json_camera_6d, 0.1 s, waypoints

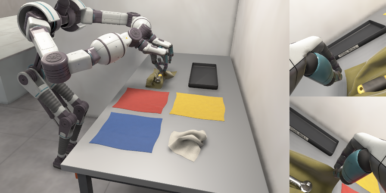R 104 -156 1377, 25 88 40, 96 -16 -25, 0, tips 21 50 152, 25 67 154, 9 56 78. L 157 -243 1610, 26 89 38, -95 16 26, 0, tips 20 -51 153, 25 -67 155, 9 -55 85. Base. Camera 1435, 0 -90 -44
{"right": {"position": [0.104, -0.156, 1.377], "rotation": [0.152, -0.442, 0.884, 0.955, -0.164, -0.247], "gripper": 0.000, "thumb": [0.021, 0.050, 0.152], "index": [0.025, 0.067, 0.154], "middle": [0.009, 0.056, 0.078]}, "left": {"position": [0.157, -0.243, 1.610], "rotation": [-0.172, 0.431, -0.886, -0.951, 0.161, 0.263], "gripper": 0.000, "thumb": [0.020, -0.051, 0.153], "index": [0.025, -0.067, 0.155], "middle": [0.009, -0.055, 0.085]}, "base": [0.000, 0.000, 0.000]}

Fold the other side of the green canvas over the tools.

{"right": {"position": [0.106, -0.154, 1.379], "rotation": [0.153, -0.441, 0.884, 0.955, -0.164, -0.247], "gripper": 0.000, "thumb": [0.025, 0.080, 0.138], "index": [0.031, 0.039, 0.139], "middle": [0.009, 0.056, 0.079]}, "left": {"position": [0.163, -0.238, 1.609], "rotation": [-0.184, 0.430, -0.884, -0.958, 0.123, 0.260], "gripper": 0.000, "thumb": [0.021, -0.049, 0.153], "index": [0.025, -0.069, 0.155], "middle": [0.009, -0.055, 0.090]}, "base": [0.000, 0.001, 0.000]}
